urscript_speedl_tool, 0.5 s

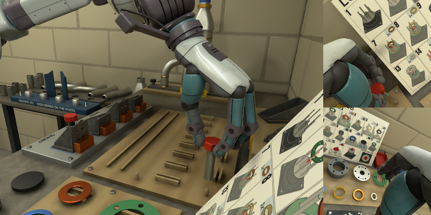R -342 -27 209, 0 100 0, 70 0 -71, 119, tips 21 -14 152, 30 130 154, 6 130 155. L 88 180 353, 0 100 1, -84 0 54, 19, tips 21 -38 153, 34 -76 155, 9 -78 154. Base. Camera 295, 1 33 94, 100 -2 0

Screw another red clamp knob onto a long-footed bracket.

speedl(in_tool([0.000, 0.000, 0.000, 0.00, 0.00, 0.00]), a=5) # right
rq_move(0) # right
set_thumb([0.000, 0.000, 0.000]) # right
set_index([0.000, 0.000, 0.000]) # right
set_middle([0.000, 0.000, 0.000]) # right
speedl(in_tool([-0.009, 0.044, -0.007, 0.00, 0.00, -0.11]), a=5) # left
rq_move(245) # left
set_thumb([0.000, 0.000, 0.000]) # left
set_index([0.000, 0.000, 0.000]) # left
set_middle([0.000, 0.000, 0.000]) # left
set_base([0.000, 0.000, 0.000])
